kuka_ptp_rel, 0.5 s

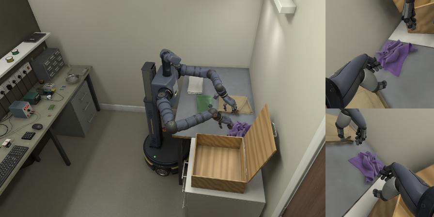R joints 97 66 -91 105 85 -54 15, 572 -273 142, 6 4 -100, 89 45 7, 39, tips 15 20 124, 21 74 125, 4 74 125, -12 75 121, -28 77 109. L joints 80 12 -74 90 48 -80 54, 589 -66 124, 5 -2 -100, -94 35 -5, 39, tips 15 -19 124, 21 -74 125, 4 -74 126, -13 -75 122, -28 -76 109. Torso joints 590. Base. Camera 547 -1622 1517, -24 70 -67, 96 27 -7

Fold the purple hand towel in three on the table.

R: PTP_REL {A1 0.02, A2 -0.01, A3 0.00, A4 0.04, A5 -0.04, A6 -0.02, A7 0.06}
R: GRIP(39.2)
L: PTP_REL {A1 -2.56, A2 -7.82, A3 -2.97, A4 -12.80, A5 -3.78, A6 2.06, A7 3.82}
L: GRIP(39.6)
